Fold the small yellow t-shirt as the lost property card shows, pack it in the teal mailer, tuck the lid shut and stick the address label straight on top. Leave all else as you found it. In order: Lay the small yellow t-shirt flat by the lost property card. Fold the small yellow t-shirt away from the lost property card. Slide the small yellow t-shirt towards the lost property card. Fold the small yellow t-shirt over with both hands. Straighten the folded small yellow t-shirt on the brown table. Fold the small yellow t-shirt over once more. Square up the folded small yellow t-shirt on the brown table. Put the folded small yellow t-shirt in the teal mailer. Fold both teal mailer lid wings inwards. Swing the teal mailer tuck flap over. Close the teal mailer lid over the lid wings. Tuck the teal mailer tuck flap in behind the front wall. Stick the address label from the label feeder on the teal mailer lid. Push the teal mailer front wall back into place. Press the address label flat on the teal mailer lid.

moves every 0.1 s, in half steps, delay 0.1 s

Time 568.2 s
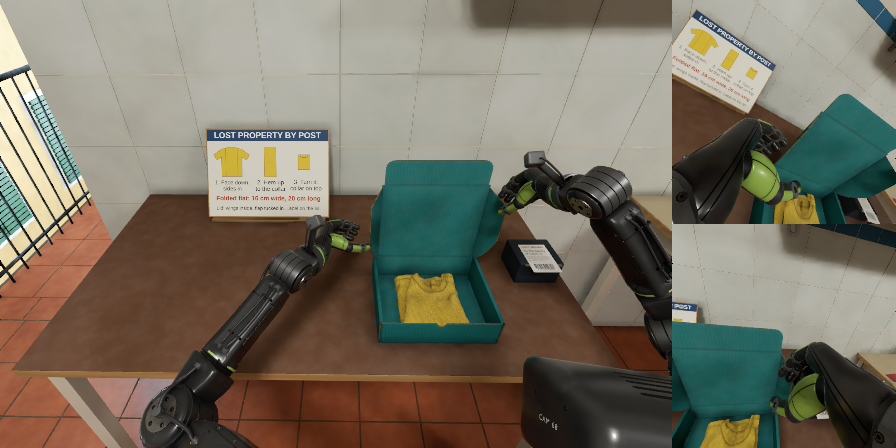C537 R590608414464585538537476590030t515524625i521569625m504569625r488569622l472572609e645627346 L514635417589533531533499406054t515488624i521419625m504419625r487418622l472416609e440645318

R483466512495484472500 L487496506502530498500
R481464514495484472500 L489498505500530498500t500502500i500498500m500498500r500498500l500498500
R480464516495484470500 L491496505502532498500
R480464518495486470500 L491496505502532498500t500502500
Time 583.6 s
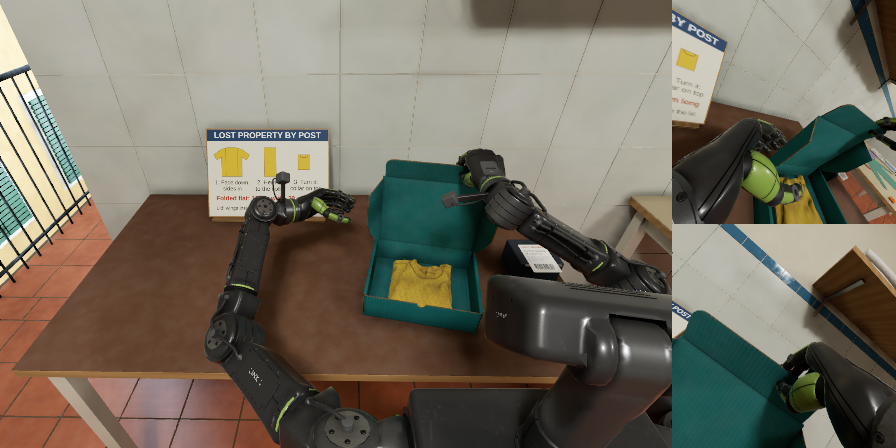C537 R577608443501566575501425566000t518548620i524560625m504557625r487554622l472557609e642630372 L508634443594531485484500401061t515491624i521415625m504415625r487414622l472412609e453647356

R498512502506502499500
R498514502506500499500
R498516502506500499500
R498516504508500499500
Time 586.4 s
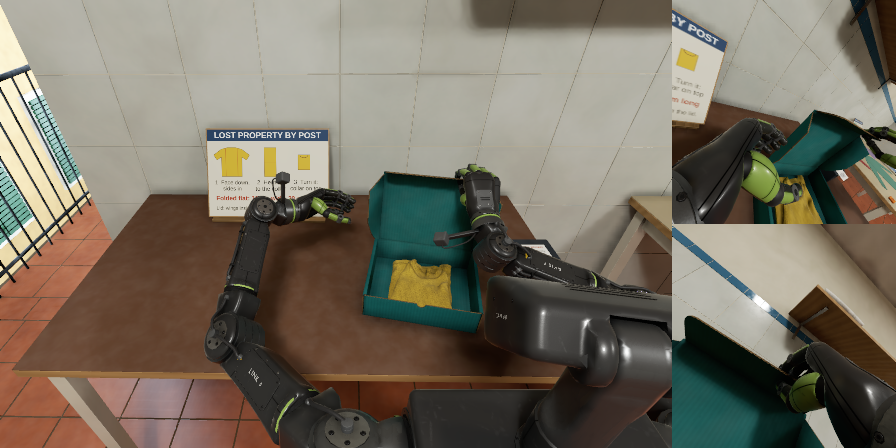C537 R576613443502533594499406533000t517547620i524559625m504558625r488556622l473557609e647644368 L508634443594531485484500401061t515491624i521415625m504415625r487414622l472412609e453647356

hold
Rt501520489i496483493r500493497l499499500
R500514502498500502500t501516492i496485495m500492497r500494497
R500516502500500502500t501514493i497486495m500493497
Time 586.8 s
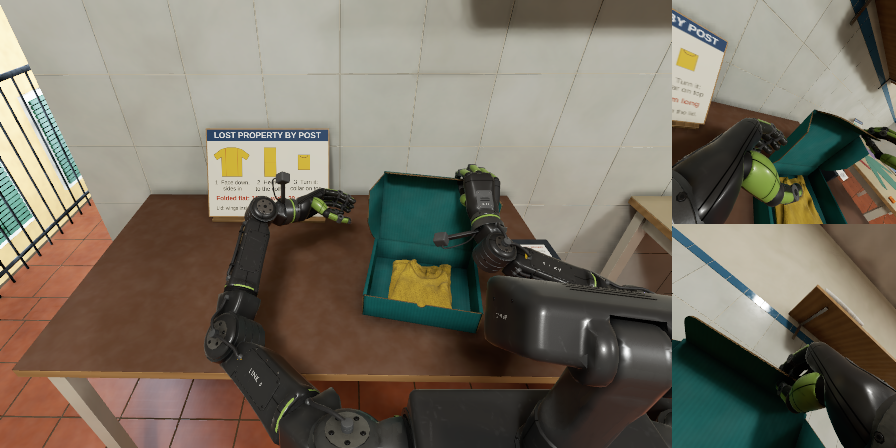C537 R576613443502533594499406533000t517547620i523559625m504558625r488557622l472557609e647644368 L508634443594531485484500401061t515491624i521415625m504415625r487414622l472412609e453647356

R500518502502500502500t501512494i499487495l500498500
R502518502502500502500t501512494i499488495m501494497r501494498
R502518500502500502500t501512495i499489496r501495498
R502518502502500502500t501512495
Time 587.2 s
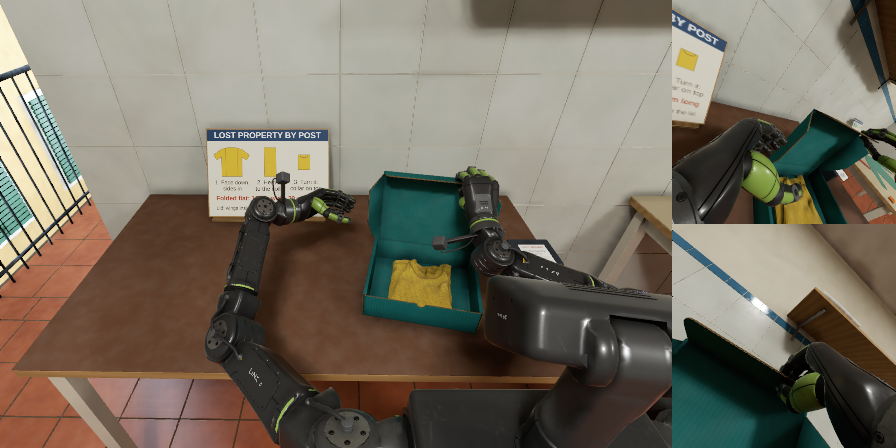C537 R576615443502530595500404530000t516546621i521559625m504558625r487557622l472556610e647646368 L508634443594531485484500401061t515491624i521415625m504415625r487414622l472412609e453647356

R502518502504500502500t501512495i499490497
R502518502504500502500m500494498
R502518502504500502500
R502518502504500502500
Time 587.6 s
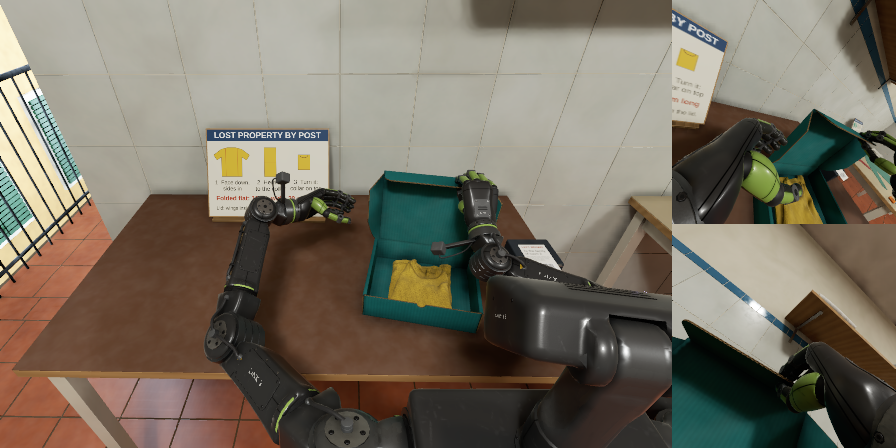C537 R576616443502526597500403526000t516545621i521559626m504559625r487558622l472556610e647648367 L508634443594531485484500401061t515491624i521415625m504415625r487414622l472412609e453647356

R502516502504500502500i500491497
R502516502504500504500l499499500
R502516502502500502500m501494498e500506498
R502518502502500502500e502506498
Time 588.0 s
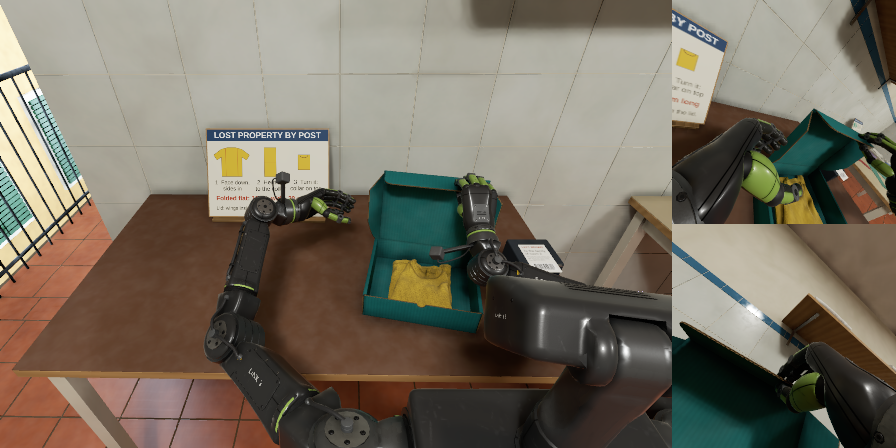C537 R576618443501521598500402521000t516545622i522559626m503559625r487558622l471556610e647650367 L508634443594531485484500401061t515491624i521415625m504415625r487414622l472412609e453647356

R502516502504500502500e500508498
R502518502504500502500
R502516502504500502500
R502518502504500502500
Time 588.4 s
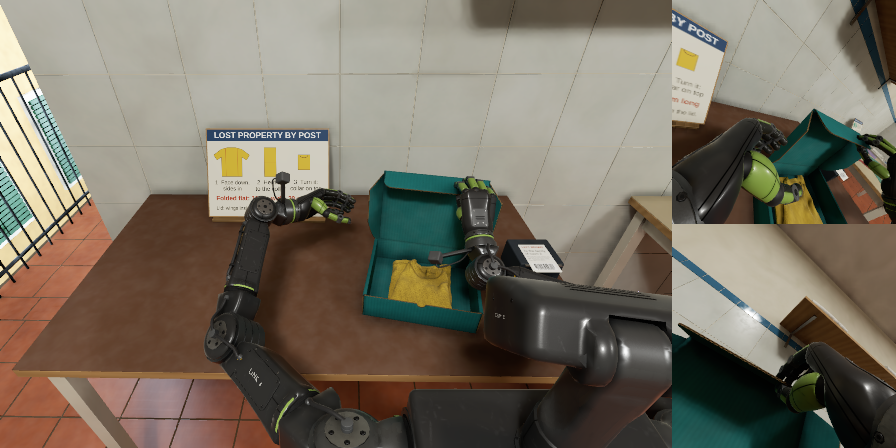C537 R576620443502516599500401516000t516544622i522559626m504559626r487559623l471556610e647651366 L508634443594531485484500401061t515491624i521415625m504415625r487414622l472412609e453647356

R502518504502500502500t502515493i499493498r501494498l500501500
R502518504502500502500
R502518504502500504500
R502520504502498502500r501494498l501497499
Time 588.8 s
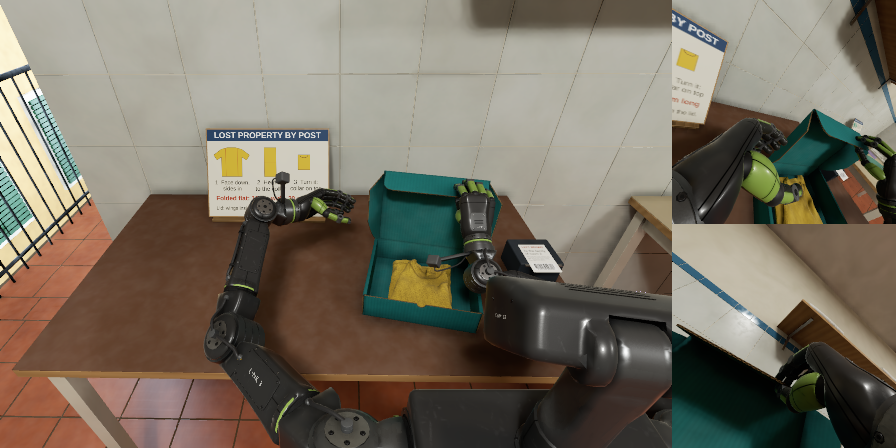C537 R576621443502511599500401511001t516544622i522559626m504560626r487559623l471557610e647653366 L508634443594531485484500401061t515491624i521415625m504415625r487414622l472412609e453647356

R502520504502498502500
R503520506502500502500
R503520506502500502500
R503522506502498502500
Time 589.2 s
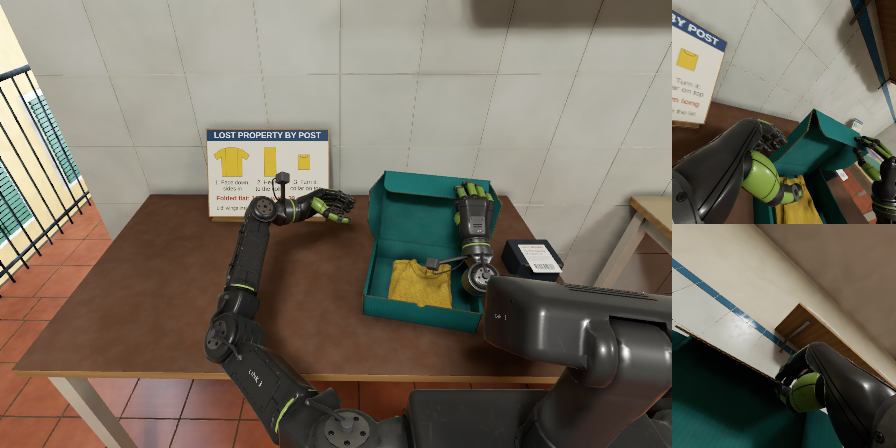C537 R576622443502506600500400506001t516544622i522559626m504561626r487560623l471556609e647655365 L508634443594531485484500401061t515491624i521415625m504415625r487414622l472412609e453647356

R503522506500498502500t503516492l500499500
R501522506
R501522506498500504500
R501522506
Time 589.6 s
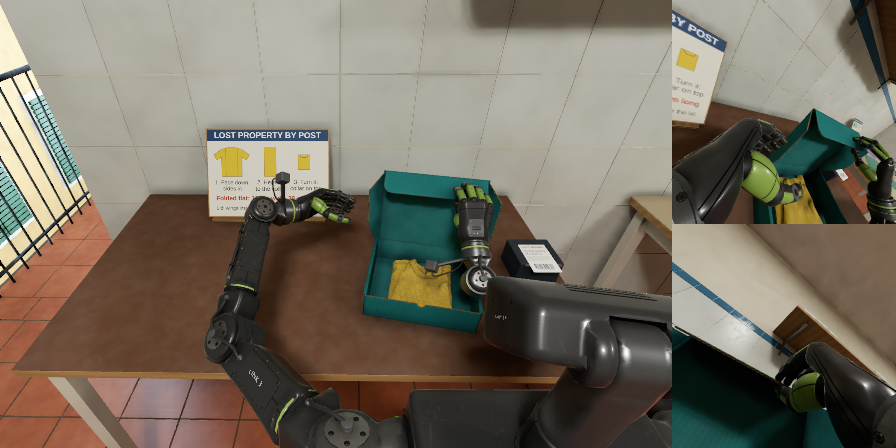C537 R576623444502503600499400503002t516544622i522560626m504562626r487561623l471556610e646656365 L508634443594531485484500401061t515491624i521415625m504415625r487414622l472412609e453647356

R501522506496498502500
Rt504516492m500489496r501491497l499499500
hold
hold
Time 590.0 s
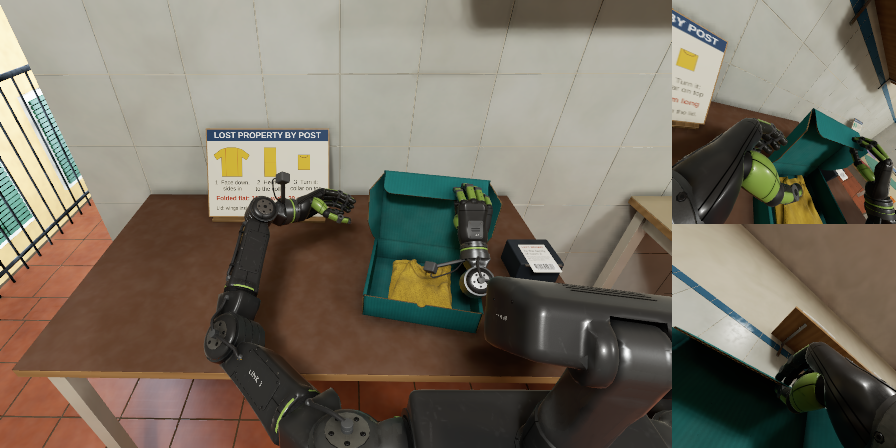C537 R576624444502500600499400500003t516544622i521560626m504563626r487562624l470557610e646656365 L508634443594531485484500401061t515491624i521415625m504415625r487414622l472412609e453647356

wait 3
R502512504488498503500
R504504502480498504500
R504492500474496505500
R504484500470496505500e509472505
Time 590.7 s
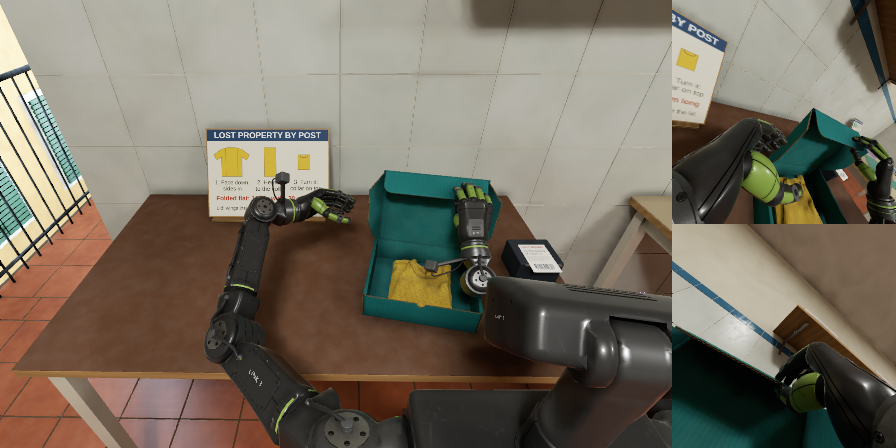C537 R576623444502505600499400505003t516544622i521560626m504562626r487562623l470557610e646656365 L508634443594531485484500401061t515491624i521415625m504415625r487414622l472412609e453647356

R504480500468498506500
R504476500468498504500
R504478502468498504500
R504478504468498504500i500493498m500493497r501494498l499500500
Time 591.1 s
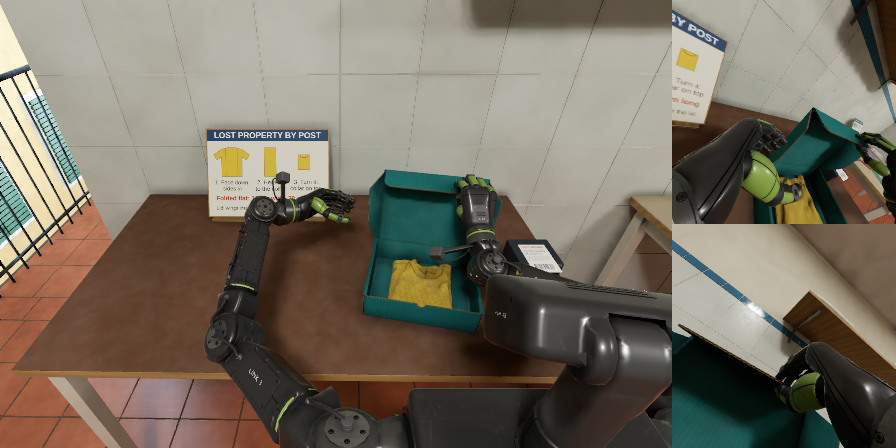C537 R576619444501525597501403525001t517544622i521559626m504560626r487559623l471556610e648649367 L508634443594531485484500401061t515491624i521415625m504415625r487414622l472412609e453647356

R503478506470500501500
R503478508472500501500
R501484506476500503500l503499499
R500490504484500502500e493478507
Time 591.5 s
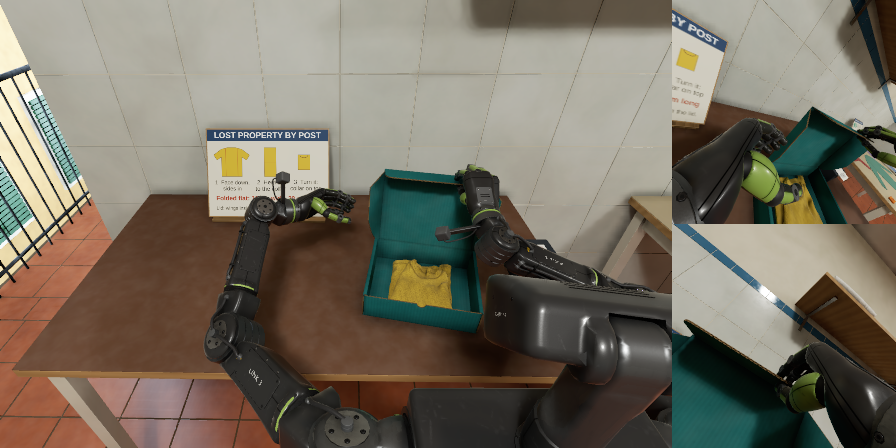C537 R577615445500545590501410545000t517545621i522560626m503559626r488558623l470556610e646642369 L508634443594531485484500401061t515491624i521415625m504415625r487414622l472412609e453647356

Re500488502
hold
hold
hold
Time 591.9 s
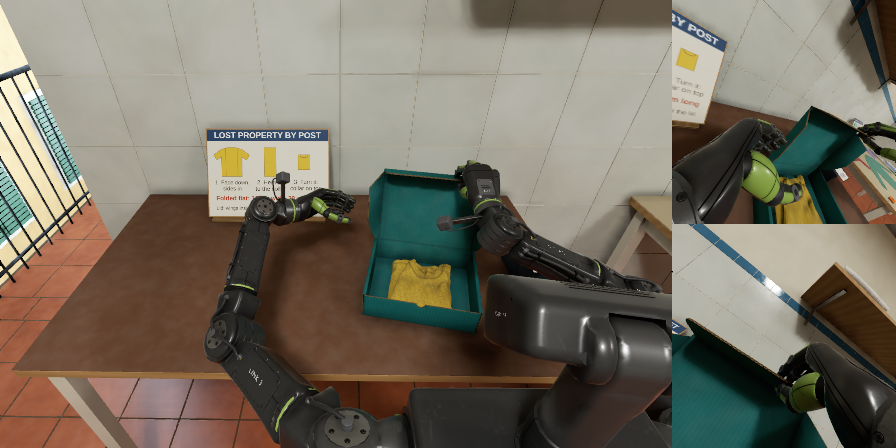C537 R577614446500551586501414551000t517545621i522560626m503559625r488558622l473555609e646639370 L508634443594531485484500401061t515491624i521415625m504415625r487414622l472412609e453647356

hold
R501500494498498500500t503523487i498487495m501491496r500495498l500499500
R501500490498496500500t504529481i498482493m501489495r500494498
R500500486500496500500t504530481l500498499
R502500482500496502500t504530481i499481493m501488495
R502500480498494502500r501494498
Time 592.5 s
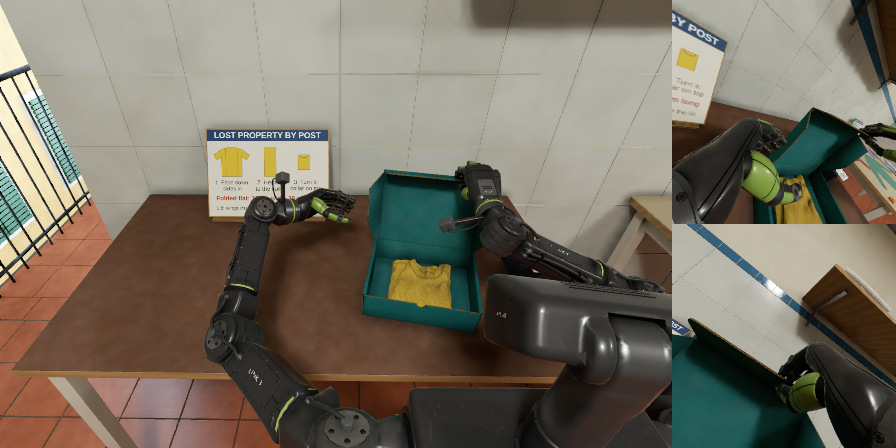C537 R577614444498551586500414551000t517547621i522560626m503559625r487557622l473555609e647639369 L508634443594531485484500401061t515491624i521415625m504415625r487414622l472412609e453647356

R504502477498494500500
R504502477500494500500t504530480l499500500
R504502477500492502500
R504500479498492502500
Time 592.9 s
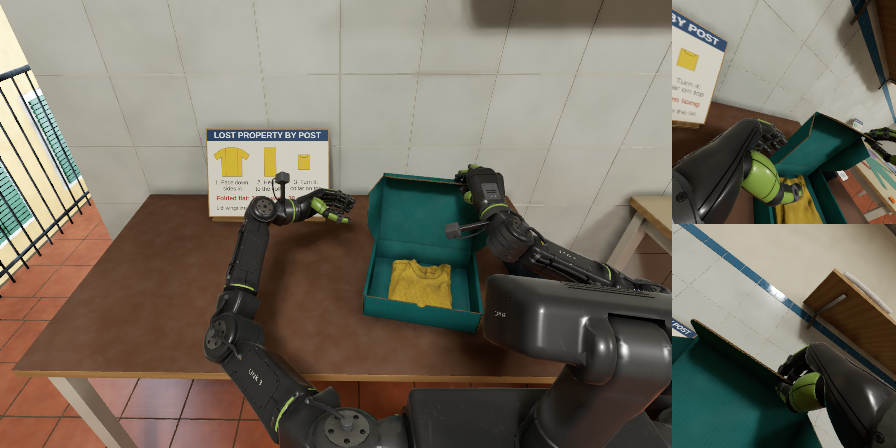C537 R576614440494551586497414550000t518547621i524560626m503558625r487557622l473554608e649640368 L508634443594531485484500401061t515491624i521415625m504415625r487414622l472412609e453647356

R504500479498494502500
R502500478498494500500
R502502478498492500500e519498490
R503500475500492502500e517496490
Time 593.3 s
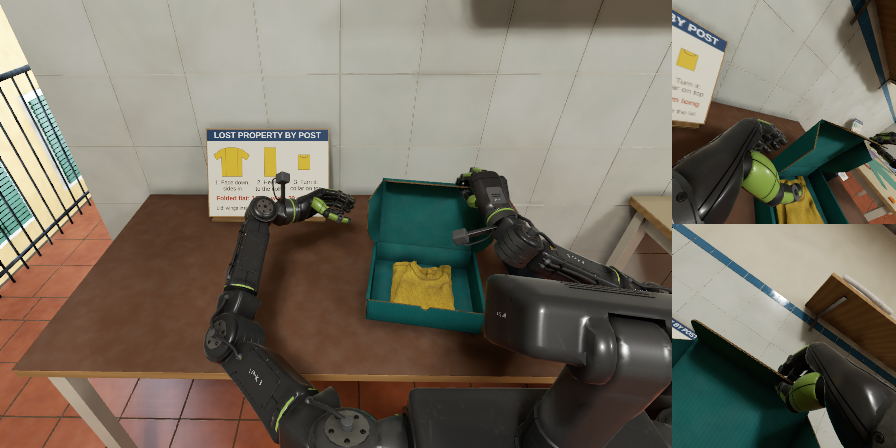C537 R576614435490551585495414551000t518547620i524560627m503558625r487556622l472554609e652640366 L508634443594531485484500401061t515491624i521415625m504415625r487414622l472412609e453647356

R503500475500492502500
R502500478498492502500
R502498478498492502500
R502498480
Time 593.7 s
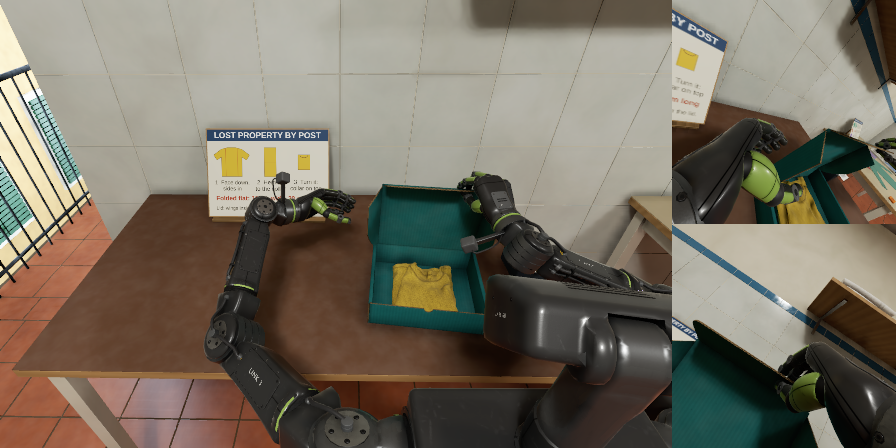C537 R576614431485551585492414550000t519547620i524560627m503558625r487556622l472554609e656640364 L508634443594531485484500401061t515491624i521415625m504415625r487414622l472412609e453647356

R502498482500494500500
R500498484
R501498488500496502500
hold
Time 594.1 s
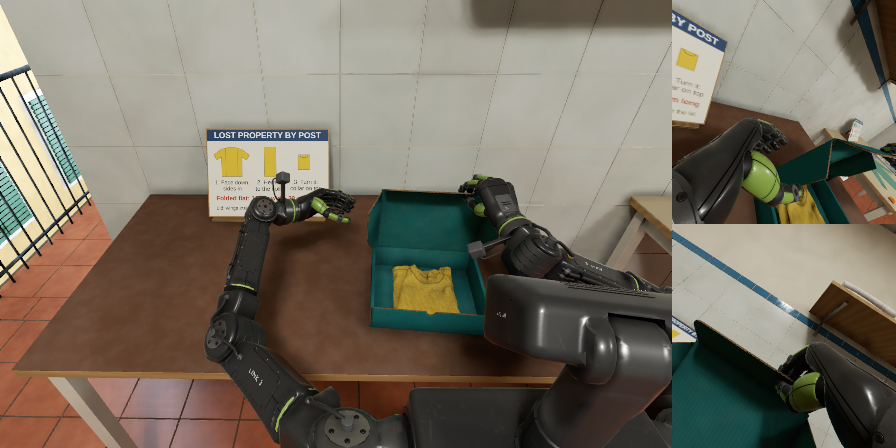C537 R576614427482551584490414550000t519548620i524560627m503558625r487556622l472554609e658640363 L508634443594531485484500401061t515491624i521415625m504415625r487414622l472412609e453647356

Rt502529481i496480492m501489495l501499500
R502498498498500500500
hold
Rt502529481i498479491
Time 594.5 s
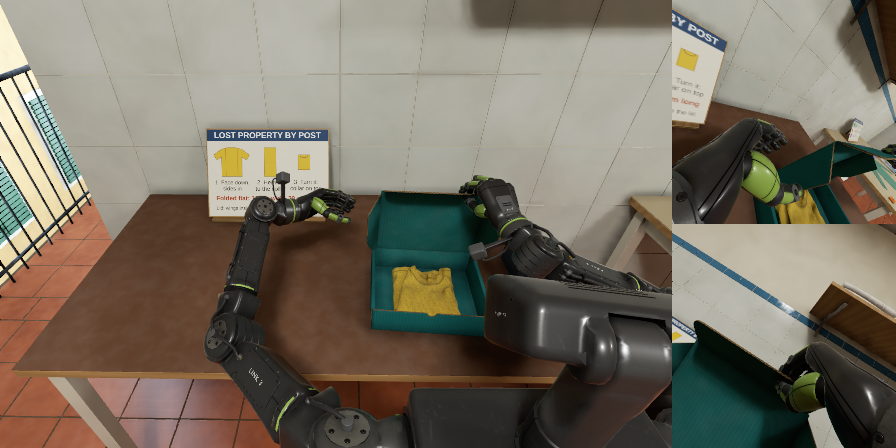C537 R575614427480551584490414550000t518548620i522560627m503558625r487556622l472554609e658640363 L508634443594531485484500401061t515491624i521415625m504415625r487414622l472412609e453647356

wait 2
R503500494
R505500487500498502500
R504498485
R506498483498496500500r501496499l499499500
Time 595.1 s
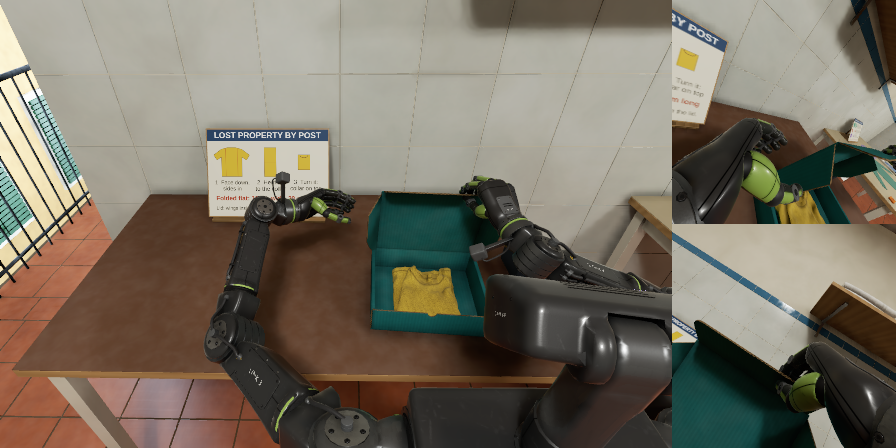C537 R575614426480551584490414550000t518548620i522560626m503558625r487556622l472554609e658640362 L508634443594531485484500401061t515491624i521415625m504415625r487414622l472412609e453647356

R506498479498496500500
R504498479500496502500
R504498479500496502500
R504498479500496500500
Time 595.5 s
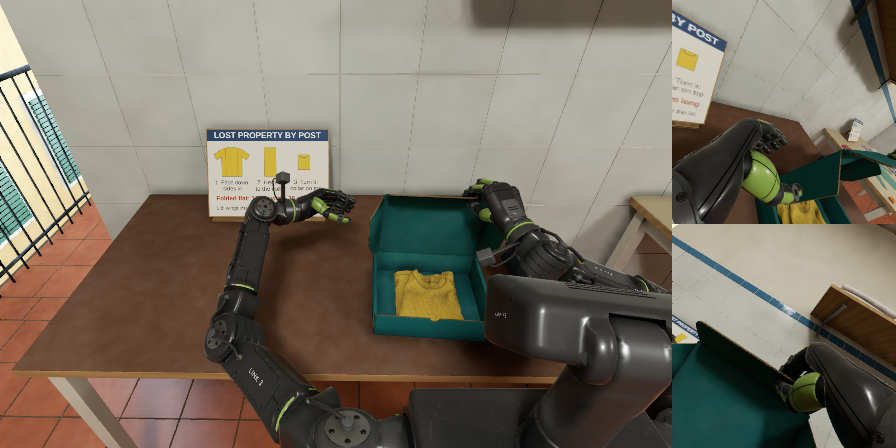C537 R576614422478551583488414549000t518548620i522560626m503558625r488555622l471553609e660640361 L508634443594531485484500401061t515491624i521415625m504415625r487414622l472412609e453647356

R504500477498496500500
R504500477498496502500t501529481r500497499l502499500
R504498481500496502500e513494490
R504498483500496500500
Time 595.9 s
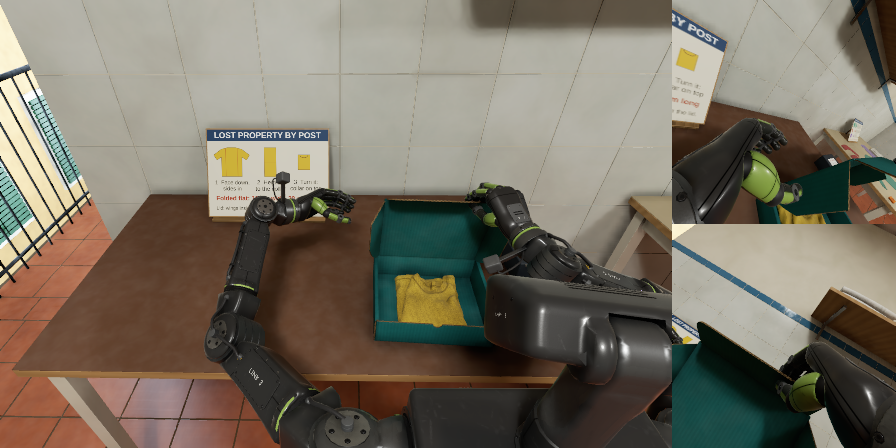C537 R577614418476551583487414549000t518548620i522560626m503558625r488555622l471553609e662640360 L508634443594531485484500401061t515491624i521415625m504415625r487414622l472412609e453647356

R504498485
R503500490498498502500l499499500
R501500494498498502500
hold
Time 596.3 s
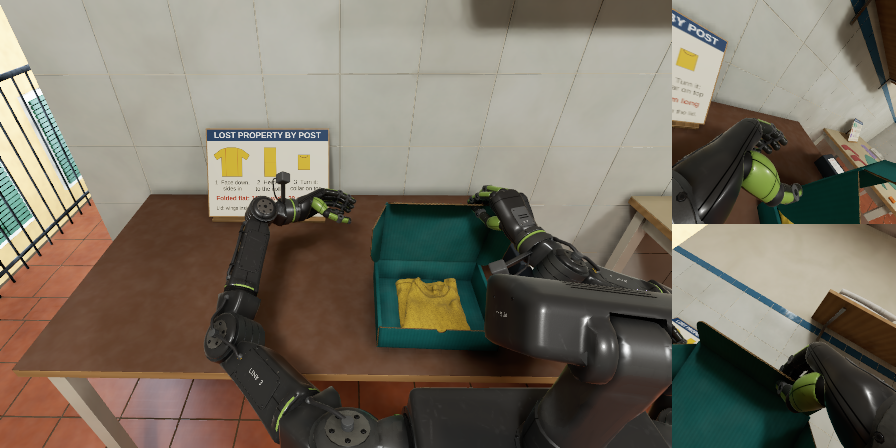C537 R577613416474551582486414549000t518548620i522560626m503558625r487555622l472553609e664639358 L508634443594531485484500401061t515491624i521415625m504415625r487414622l472412609e453647356

Rl499501500
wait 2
R504496496t500515492i499489496m501494498r500498500
R505494491t500499500i500499500m500499500r500499500l500499500
R507492487t500498500i500502500m500502500r500502500l501502500
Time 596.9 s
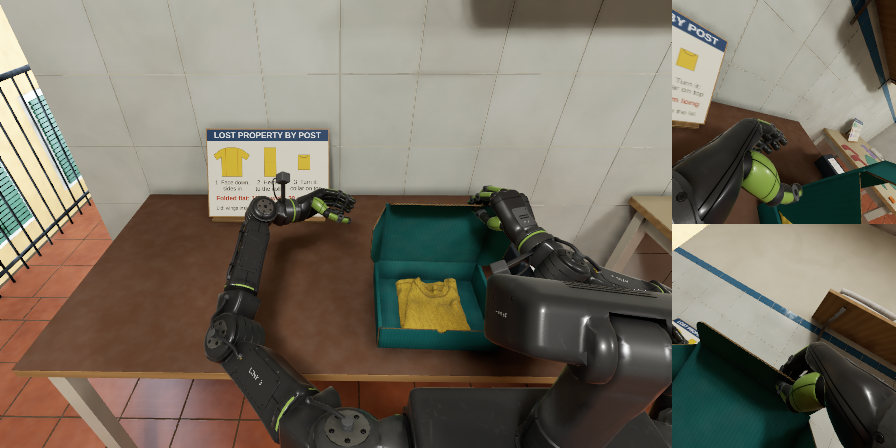C537 R577613415474551582486414549000t518547620i522561627m504558625r487556623l470554609e665639358 L508634443594531485484500401061t515491624i521415625m504415625r487414622l472412609e453647356

R508490483t500500499i500501500m500501500r500501499l501501500
R510488483t500499500i500502500m500503500r500503500l500503500
R512488483t499500500m500501500r500502500l500501500
R514490484t498482503i500512499m500513500r500516500l500516500
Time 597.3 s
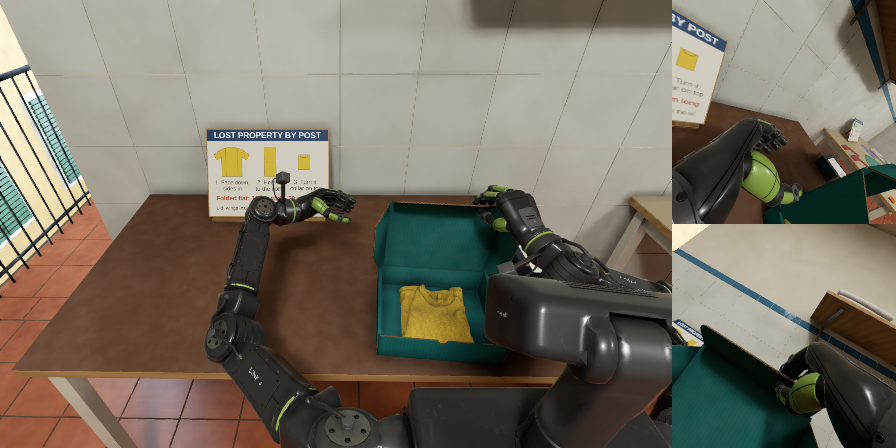C537 R579612412474551582486414549002t518545620i522563627m504560626r487558622l471556609e666638357 L508634443594531485484500401061t515491624i521415625m504415625r487414622l472412609e453647356

R519490486t498487503i499504499m500505500r500508500l500509500
R521490488t498478503i499511499m500512500r501510499l501515500
R521492488t499491501i499500499m500502499r500503499l501507500
R521494490t499488501i500506500m500508500r500509500l500512500
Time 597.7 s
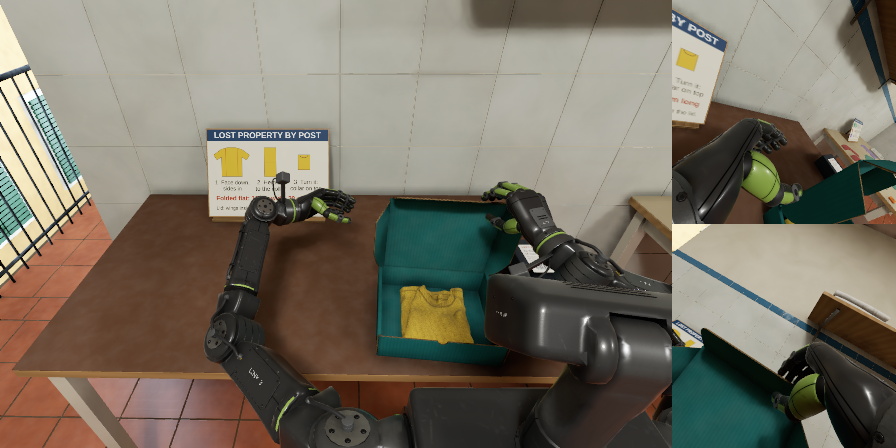C537 R582610410474551582486414549024t516530623i521571626m503568626r487568622l471567610e669637354 L508634443594531485484500401061t515491624i521415625m504415625r487414622l472412609e453647356

R519494492t500495501i500501500m501503500r500505500l501505499
R517496494t500493500i500505500m501505500r500506500l501506499
R513496494t500496500m500503500
hold
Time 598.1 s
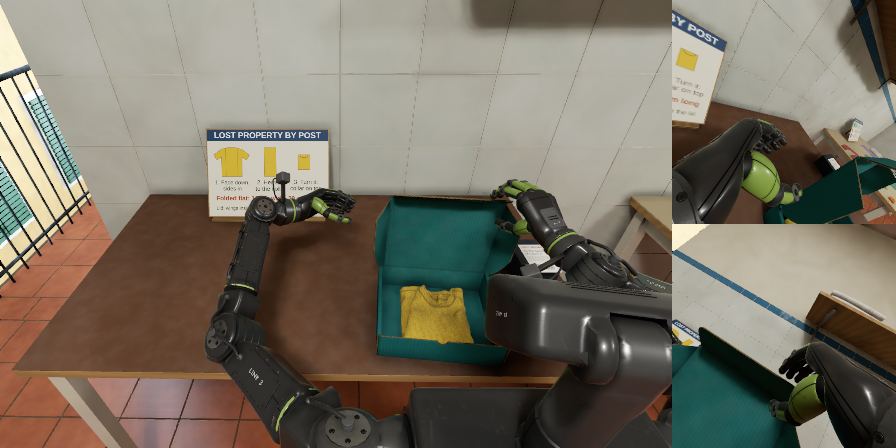C537 R586609409474551582487414549042t515519624i521576626m504576625r487576622l473578609e673637350 L508634443594531485484500401061t515491624i521415625m504415625r487414622l472412609e453647356

R502498498r500501500
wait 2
R519494494496496500500 L502496496500502500500r500501500l501501500
R539492490492492503500t500499500m500501500r500501500l499501500 L503496494t500499500i500501500r500502500l501502500
R559488485489488505500 L505494491500504500500t501494500i500503500m500502500l500502500
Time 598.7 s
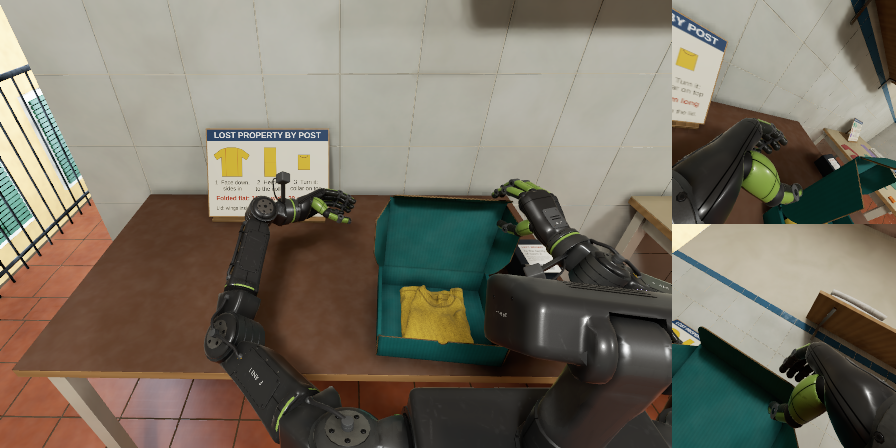C537 R588609408473552581486415550046t515517624i521577626m504577625r487577622l473580609e675636348 L508634443594531485484500401061t515491624i521415625m504415625r487414622l472412609e453647356

R567490484485486506500i500501500r500501500 L505494491500506500500t500499500i500501500m500501500r500502500l500502500
R567488488481484508500 L505494493502508500500t501490500i500506500m500503500
R560490493479482508500 L503494494500506502500t500501500i500501500l500501500
R551494502477482511500 L503494494500506502500t500501500r500501500
